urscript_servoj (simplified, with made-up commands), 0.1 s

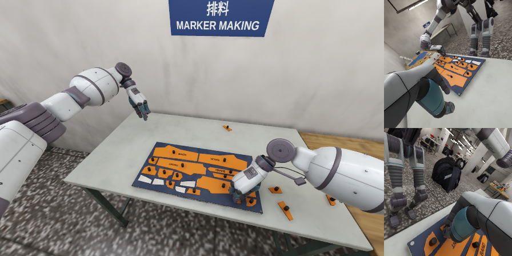R joints 89 56 -80 117 108 -67 -67, 492 -122 43, -6 4 -100, -48 87 7, 1, tips 21 42 154, 24 71 156, 9 55 81. L joints 103 46 -67 53 115 -107 -103, 785 423 175, -4 -6 -100, 43 90 -7, 13, tips 21 -35 154, 23 -81 155, 9 -54 92. Torso joints 438. Base. Camera 220 17 603, 76 15 -63, 20 -98 0
right: servoj([1.5609, 0.9790, -1.4012, 2.0463, 1.8934, -1.1733, -1.1726])
right: rq_move(254)
right: set_thumb([0.021, 0.042, 0.154])
right: set_index([0.024, 0.071, 0.156])
right: set_middle([0.009, 0.055, 0.081])
left: servoj([1.7999, 0.8061, -1.1723, 0.9302, 2.0018, -1.8651, -1.7981])
left: rq_move(228)
left: set_thumb([0.021, -0.035, 0.154])
left: set_index([0.023, -0.081, 0.155])
left: set_middle([0.009, -0.054, 0.092])
set_torso([0.438])
set_base([0.000, 0.000, 0.0000])

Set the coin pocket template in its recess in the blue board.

right: servoj([1.5586, 0.9782, -1.4018, 2.0448, 1.8910, -1.1719, -1.1742])
right: rq_move(255)
right: set_thumb([0.022, 0.046, 0.153])
right: set_index([0.025, 0.067, 0.155])
left: set_middle([0.008, -0.054, 0.092])
set_base([0.000, 0.000, 0.0003])
